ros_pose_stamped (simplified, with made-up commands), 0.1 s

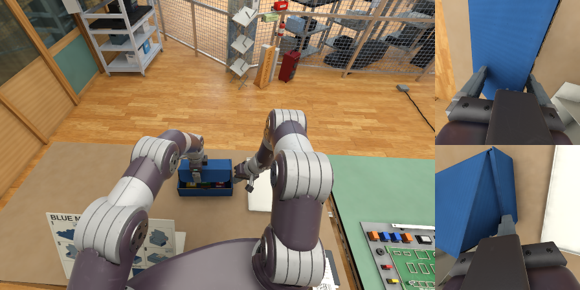R 442 -237 88, 24 38 -89, -21 -88 -43, 0. L 511 -82 134, 10 -3 -99, -95 29 -11, 87. Base. Camera 13 -22 910, 61 -19 -77, -29 -96 0
right_pose: {position: {x: 0.4419, y: -0.2370, z: 0.0882}, orientation: {x: -0.965, y: 0.129, z: -0.099, w: 0.208}}
right_gripper: {position: 0.0000}
left_pose: {position: {x: 0.5113, y: -0.0817, z: 0.1343}, orientation: {x: -0.595, y: 0.802, z: -0.043, w: 0.033}}
left_gripper: {position: 0.0869}
base: {forward: 0.0000, left: 0.0000, turn_left: 0.000}

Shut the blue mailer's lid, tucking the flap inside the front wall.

right_pose: {position: {x: 0.4418, y: -0.2371, z: 0.0805}, orientation: {x: -0.966, y: 0.128, z: -0.098, w: 0.201}}
left_pose: {position: {x: 0.5097, y: -0.0805, z: 0.1177}, orientation: {x: -0.596, y: 0.802, z: -0.029, w: 0.022}}
left_gripper: {position: 0.0839}
base: {forward: 0.0001, left: 0.0000, turn_left: 0.000}
